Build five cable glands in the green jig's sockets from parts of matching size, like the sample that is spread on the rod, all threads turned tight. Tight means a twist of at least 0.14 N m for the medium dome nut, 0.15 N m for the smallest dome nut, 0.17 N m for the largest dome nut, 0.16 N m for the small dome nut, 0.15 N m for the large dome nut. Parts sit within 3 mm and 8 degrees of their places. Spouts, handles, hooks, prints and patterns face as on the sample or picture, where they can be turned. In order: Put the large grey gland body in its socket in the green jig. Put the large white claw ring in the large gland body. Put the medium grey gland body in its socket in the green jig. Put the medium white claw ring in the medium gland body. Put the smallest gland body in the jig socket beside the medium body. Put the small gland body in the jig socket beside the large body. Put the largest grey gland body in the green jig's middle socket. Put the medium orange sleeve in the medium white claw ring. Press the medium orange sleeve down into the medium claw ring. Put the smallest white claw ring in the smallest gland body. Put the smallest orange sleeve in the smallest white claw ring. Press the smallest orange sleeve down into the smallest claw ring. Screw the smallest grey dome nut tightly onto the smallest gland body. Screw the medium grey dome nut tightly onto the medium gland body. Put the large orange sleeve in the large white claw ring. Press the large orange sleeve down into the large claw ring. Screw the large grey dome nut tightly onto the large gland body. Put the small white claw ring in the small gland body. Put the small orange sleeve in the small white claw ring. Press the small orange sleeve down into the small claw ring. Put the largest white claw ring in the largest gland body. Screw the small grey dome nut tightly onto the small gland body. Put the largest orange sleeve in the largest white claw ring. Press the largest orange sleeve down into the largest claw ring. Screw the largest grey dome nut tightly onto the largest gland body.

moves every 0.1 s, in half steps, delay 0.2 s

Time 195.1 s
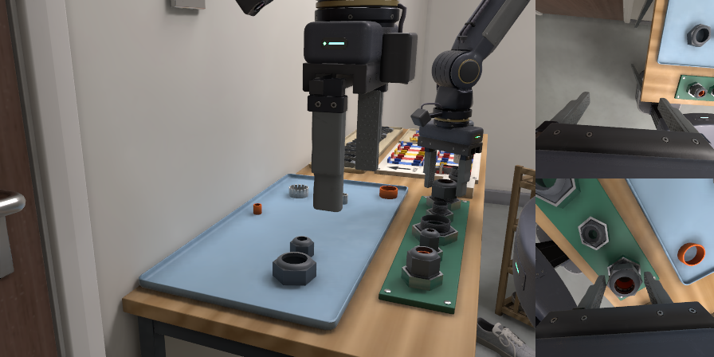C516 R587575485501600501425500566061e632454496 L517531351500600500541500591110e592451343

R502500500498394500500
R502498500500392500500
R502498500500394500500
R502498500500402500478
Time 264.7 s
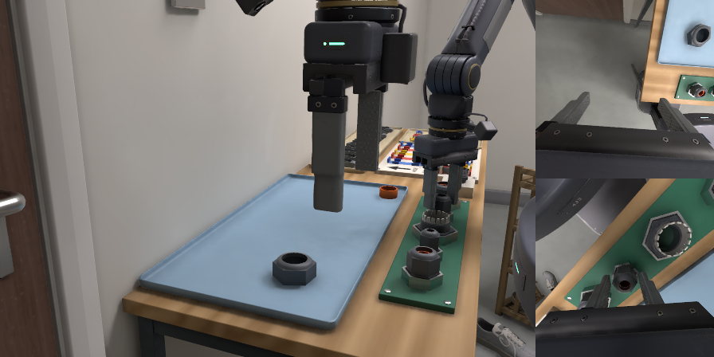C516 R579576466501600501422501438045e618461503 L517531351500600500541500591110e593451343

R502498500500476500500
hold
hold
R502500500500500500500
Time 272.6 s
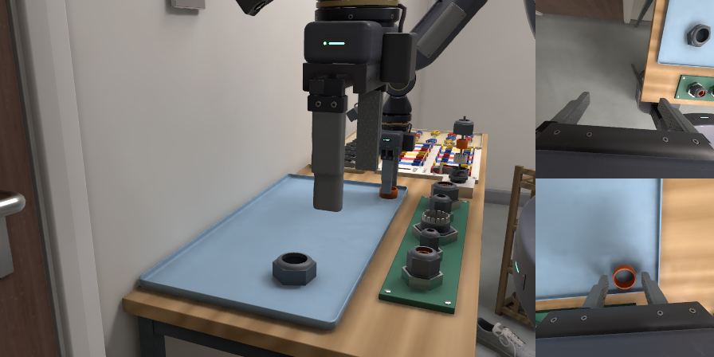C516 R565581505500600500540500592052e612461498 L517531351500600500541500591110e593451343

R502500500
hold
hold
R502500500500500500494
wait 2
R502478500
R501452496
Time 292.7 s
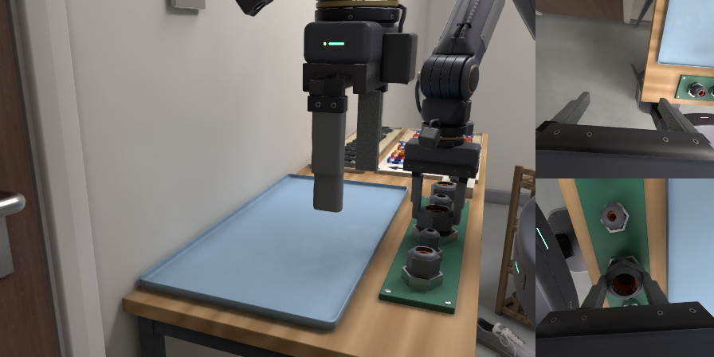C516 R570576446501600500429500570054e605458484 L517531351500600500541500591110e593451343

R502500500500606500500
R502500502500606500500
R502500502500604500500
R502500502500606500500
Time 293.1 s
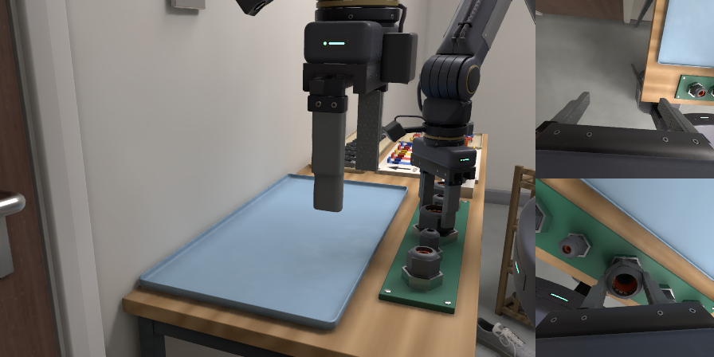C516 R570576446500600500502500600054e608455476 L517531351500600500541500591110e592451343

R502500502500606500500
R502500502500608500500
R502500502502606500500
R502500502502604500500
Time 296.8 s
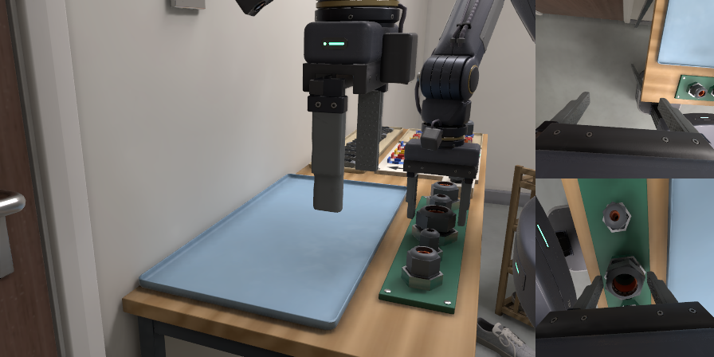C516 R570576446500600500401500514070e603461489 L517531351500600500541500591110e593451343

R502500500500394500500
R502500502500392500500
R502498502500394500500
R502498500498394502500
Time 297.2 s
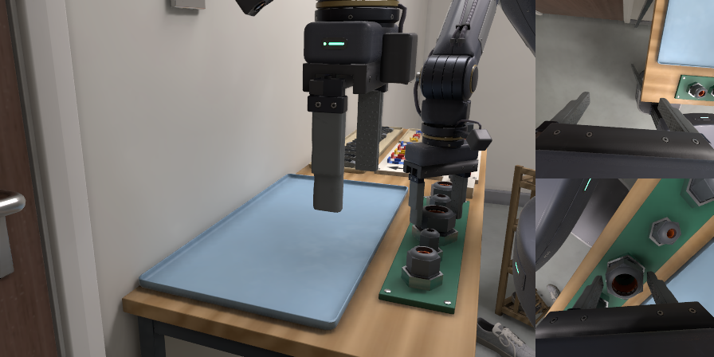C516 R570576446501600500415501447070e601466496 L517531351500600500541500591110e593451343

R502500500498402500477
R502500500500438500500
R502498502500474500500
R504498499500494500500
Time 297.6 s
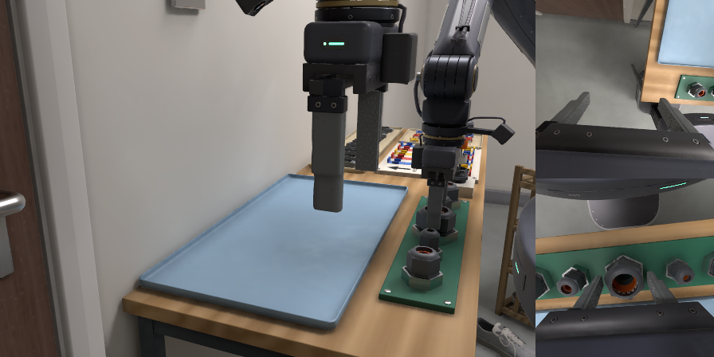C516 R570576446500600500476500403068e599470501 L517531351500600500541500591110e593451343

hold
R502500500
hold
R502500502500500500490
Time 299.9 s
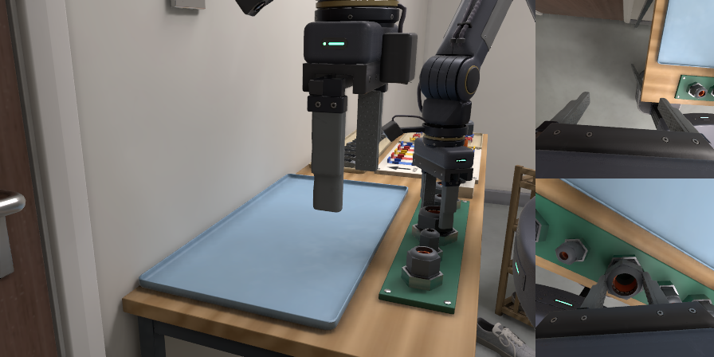C516 R570576446500600500501500600054e608456476 L517531351500600500541500591110e592451343

R502502502500608500500
R502502502500606500500
R502502502500606500500
R502502502500608500500
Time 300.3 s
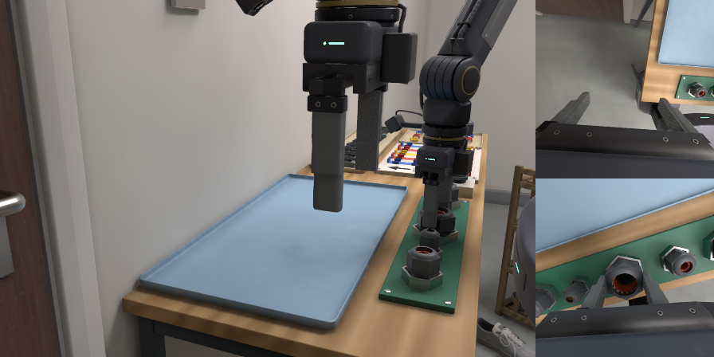C516 R570576446500600500573500568054e609454469 L517531351500600500541500591110e592451343

R502502502500608500500
R502502502500606500500
R502502502500608500500
R502502502500608500500
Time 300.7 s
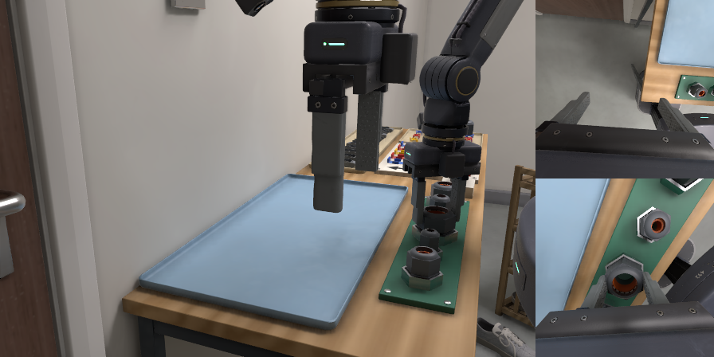C516 R570576446500600500600500495054e611453460 L517531351500600500541500591110e592451343

R502502502500598500516
R502502502500562500500
R502502502500524500500
hold
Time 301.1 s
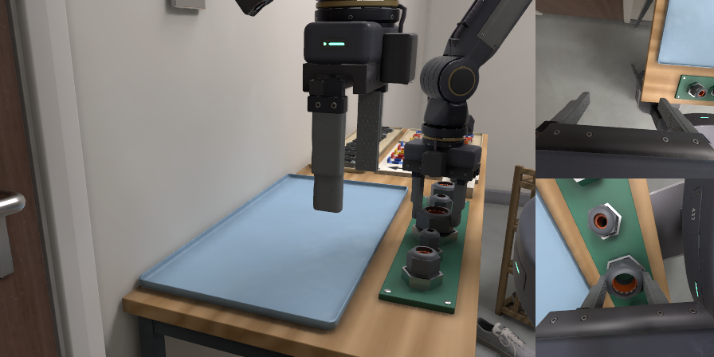C516 R570576446501600500574500433054e613452452 L517531351500600500541500591110e592451343

hold
hold
hold
hold
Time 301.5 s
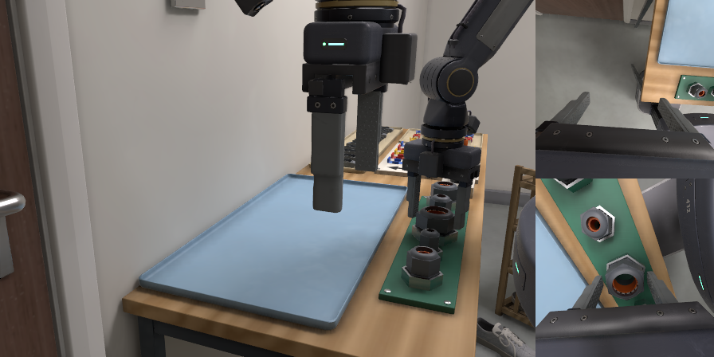C516 R570577446501600500574500432070e613453452 L517531351500600500541500591110e592451343

hold
R502498500500454500500
R502498500500410500500e491500544
R502498502500394500500
R502498502500392500500
R502498500500394500500
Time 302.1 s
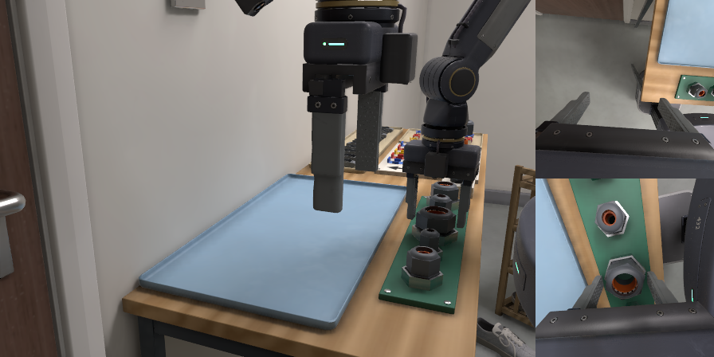C516 R570576446501600501598500479070e611453459 L517531351500600500541500591110e592451343

R502500500498394500500
R502500502498394500500
R502498502500394500500
R504498501500394500500
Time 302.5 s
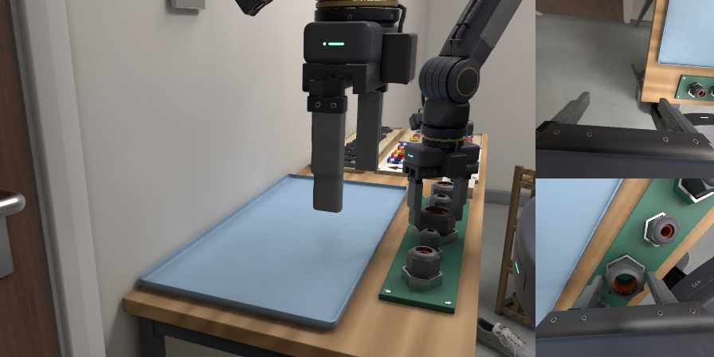C516 R570576446500600500588500547070e609454468 L517531351500600500541500591110e592451343

R504500499500394500500
R502500500500392500500
R502498500500394500500
R502498502500394500500
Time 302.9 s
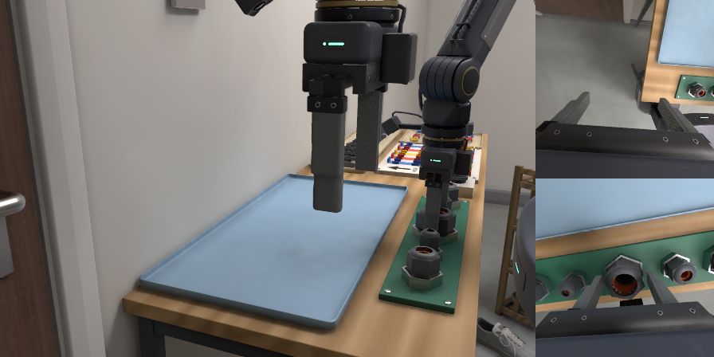C516 R570576446500600500527500596070e607455475 L517531351500600500541500591110e592451343

R502500502500394500500
R502500502500394500500
R502498500500394500500
R504498499500394500500
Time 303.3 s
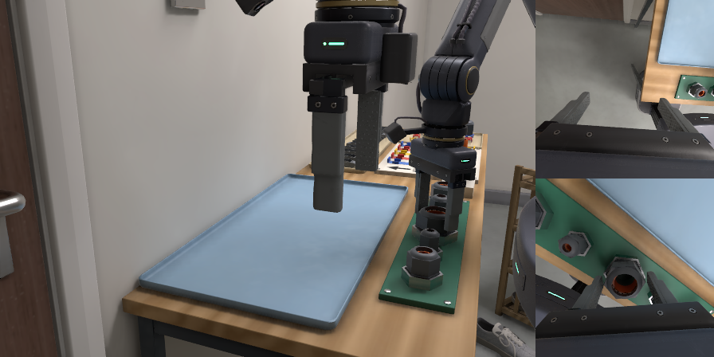C516 R570576446500600500442500581070e605458482 L517531351500600500541500591110e593451343

R504500501500394500500
R502500502500394500500
R502500500500392500500
R502498500500394500500
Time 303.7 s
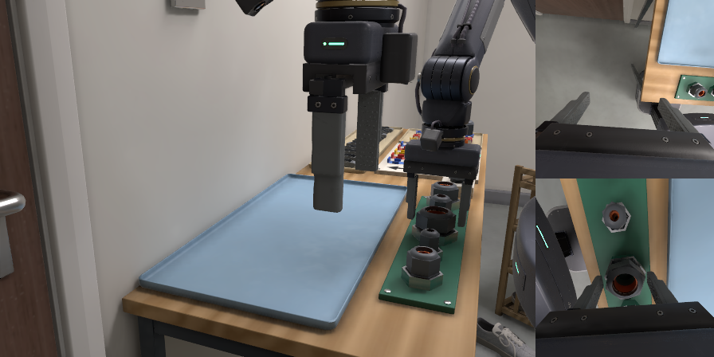C516 R570576446500600500403500524070e603461489 L517531351500600500541500591110e593451343

R502498502500392500500e488524536
R502500502500394500500
R502500500500396500500
R502498500500396500500
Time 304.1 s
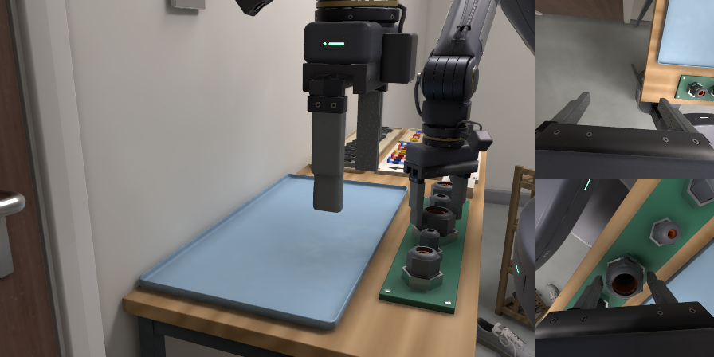C516 R570576446500600500416501446070e600466496 L517531351500600500541500591110e593451343

R502498500500400500477
R502500500498436500500
R502500500498474500500
hold
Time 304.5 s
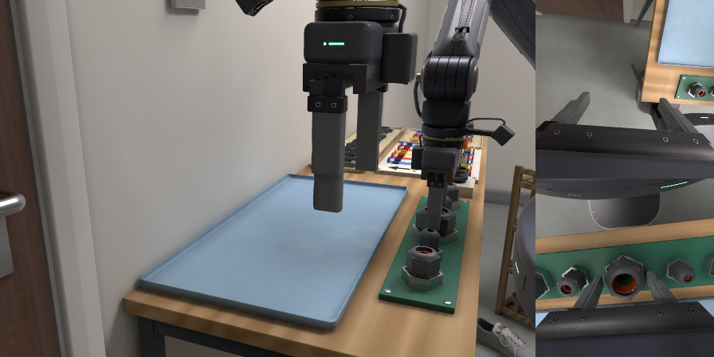C516 R570576446500600501474501404070e599470501 L517531351500600500541500591110e593451343

hold
R502498502500500500500
hold
R502498500500500500490
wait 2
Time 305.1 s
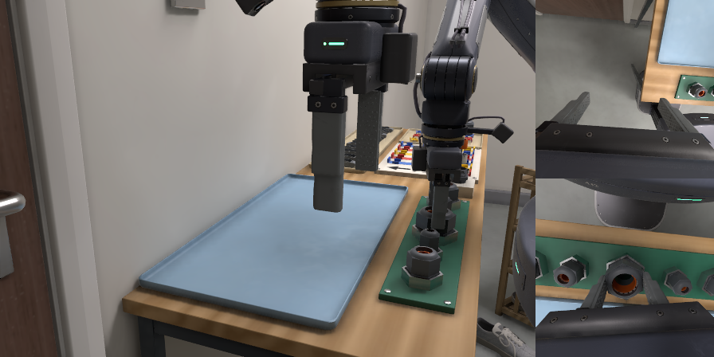C516 R570576446500600500479500402054e599470502 L517531351500600500541500591110e593451343

R502500502
R502500502500524500500
R502500502500566500500
R502500500502596500500
R502500502502606500500
R502500502500606500500
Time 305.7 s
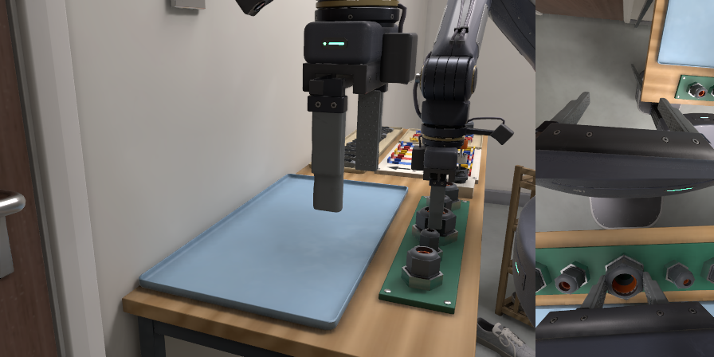C516 R570576446500600500449500414054e600468498 L517531351500600500541500591110e593451343

R502500502500604500500
R502500502502606500500
R502500502502606500500
R502500502500606500500
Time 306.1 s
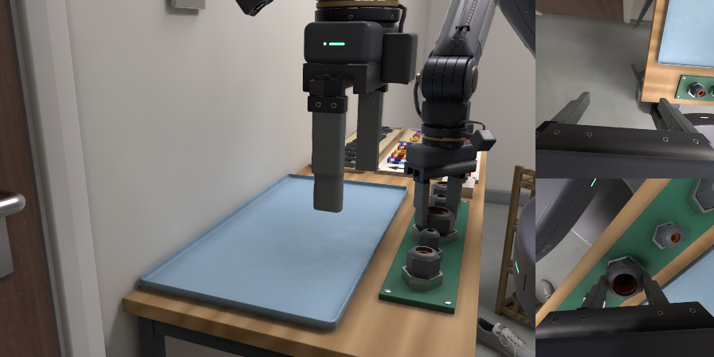C516 R570576446500600500403500476054e602463491 L517531351500600500541500591110e593451343

R502500502500606500500e508486474
R502500500500606500500
R502500500500604500500
R502500500500608500500
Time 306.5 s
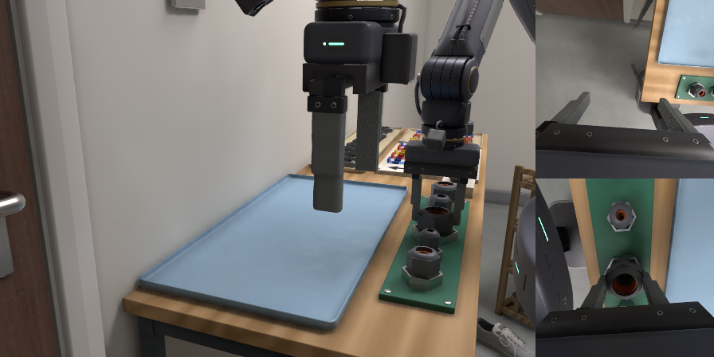C516 R570576446500600500415500553054e604459485 L517531351500600500541500591110e592451343

R502500502500608500500
R502500502500606500500
R502500502500608500500
R502500500500606500500
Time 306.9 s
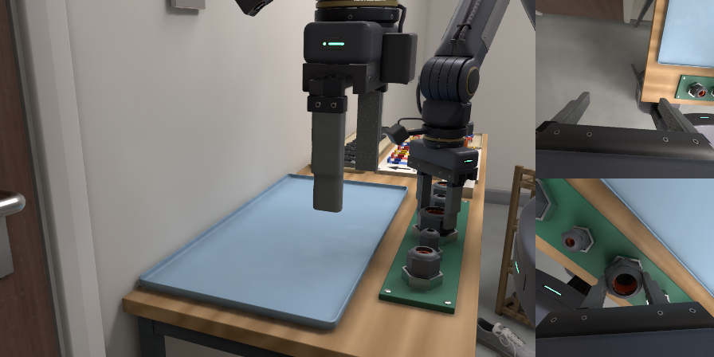C516 R570576446500600500489500599054e606456478 L517531351500600500541500591110e592451343

R502500500500604500500
R502500500500604500500
R502500502500606500500
R502500502500608500500
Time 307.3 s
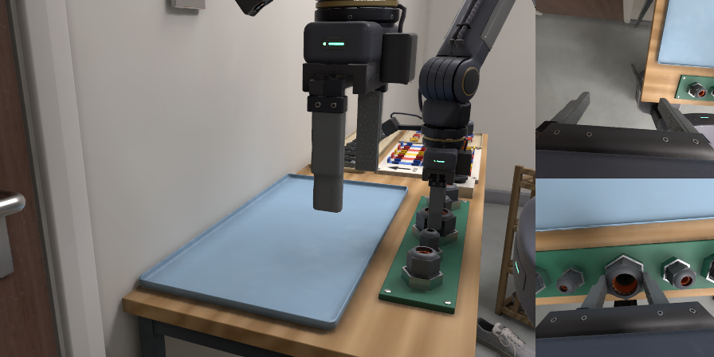C516 R570576446500600500555500584054e608454470 L517531351500600500541500591110e592451343

R502500502500606500500e507496467
R502500502500604502500
R502500502500606502500
R502500502500596500500
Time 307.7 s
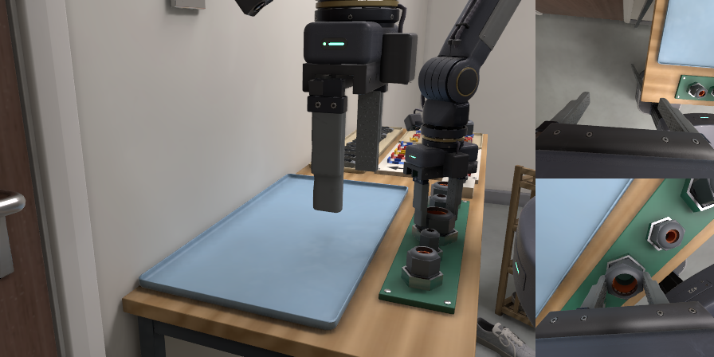C516 R570576446501600500598499519054e611453462 L517531351500600500541500591110e592451343

R502500502500580500500
R502500502500560500500
R502500502500542500500
R502500502500524500500
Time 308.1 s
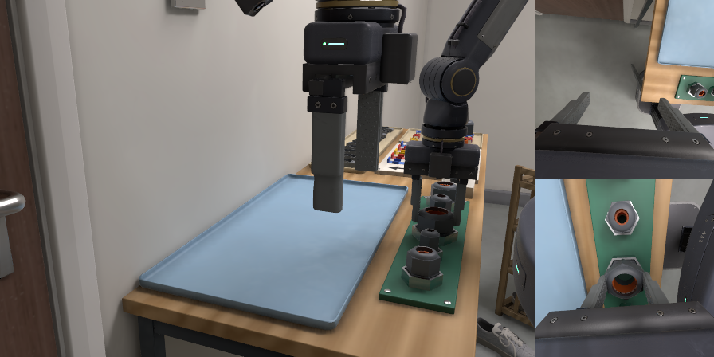C516 R570577446500600500589499454054e612453455 L517531351500600500541500591110e592451343

R502500502500512502500
hold
hold
R502500500500508500516
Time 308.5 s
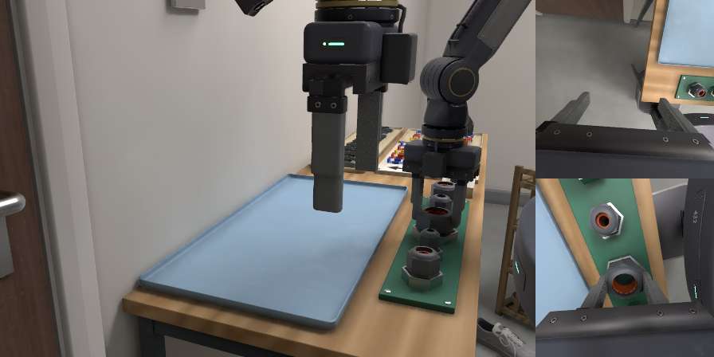C516 R570577446501600500582499443054e612452454 L517531351500600500541500591110e592451343

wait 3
R502500502
hold
R502496502
R502476500
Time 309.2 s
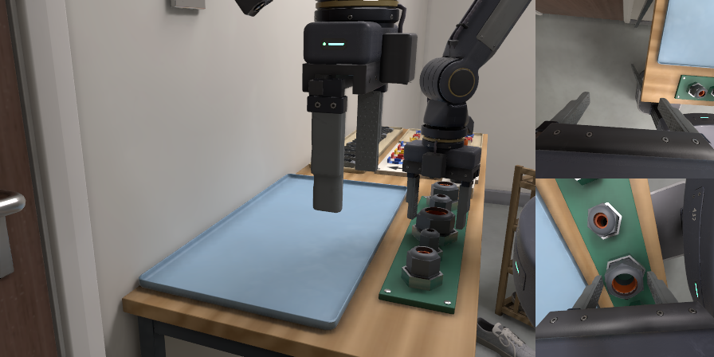C516 R570577446501600500581499441070e612453454 L517531351500600500541500591110e592451343

R502450500
R502422502e562478533
R502402502500500500540e571478541
R502392502e574482543
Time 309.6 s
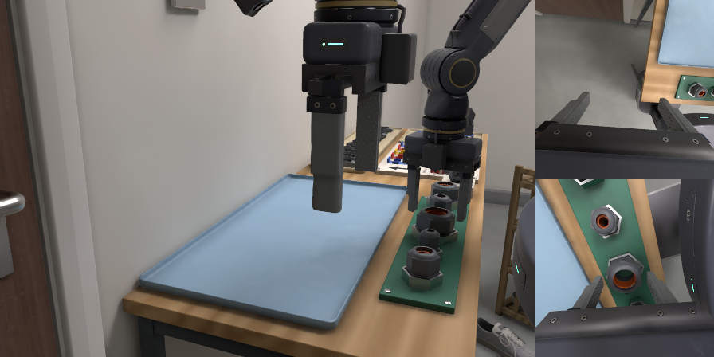C516 R570569446500600500580500440070e621449458 L517531351500600500541500591110e593451343

R502396502
R504418501
R502444500
R502472500
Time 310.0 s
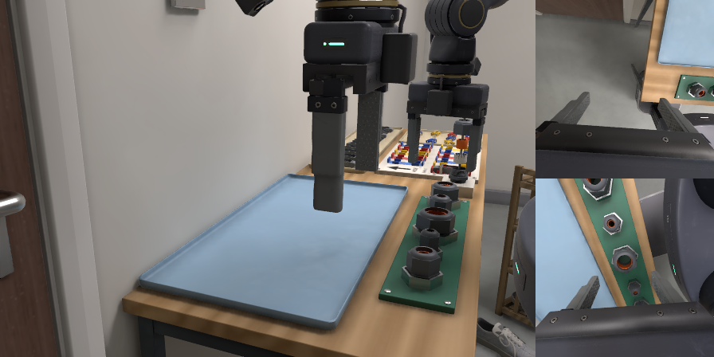C516 R570546446500600500580500440104e634447466 L518531351500600500541500591110e592451343

R502490500
hold
R502500502
hold
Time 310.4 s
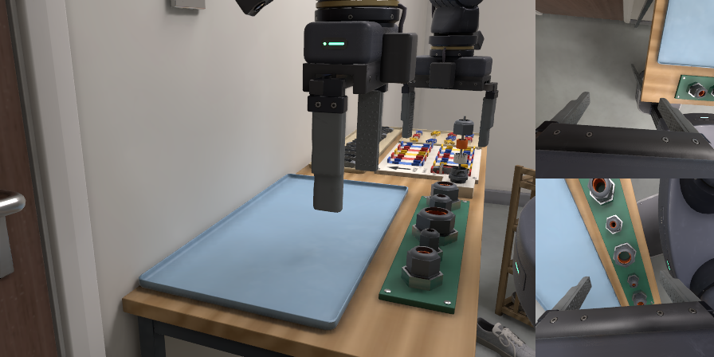C516 R570542446500600500580500440110e636447467 L517531351500600500541500591110e592451343

hold
hold
hold
hold
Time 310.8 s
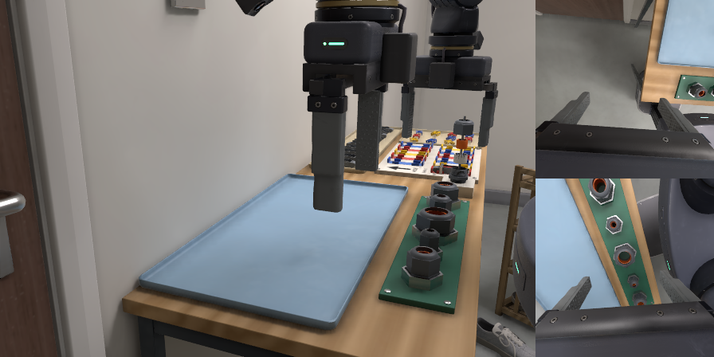C516 R570542446500600500580500440110e636447467 L517531351500600500541500591110e592451343

hold
hold
hold
hold
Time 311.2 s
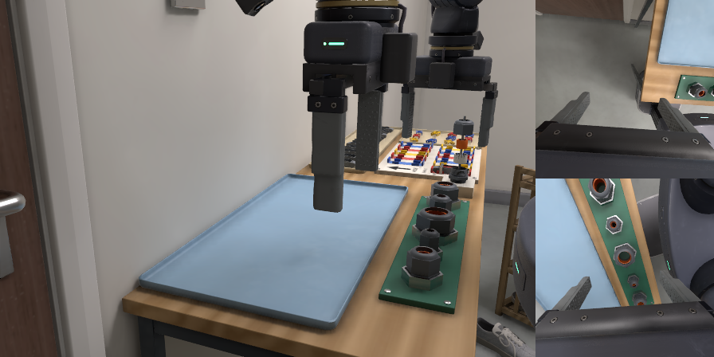C516 R570542446500600500580500440110e636447467 L517531351500600500541500591110e592451343

done
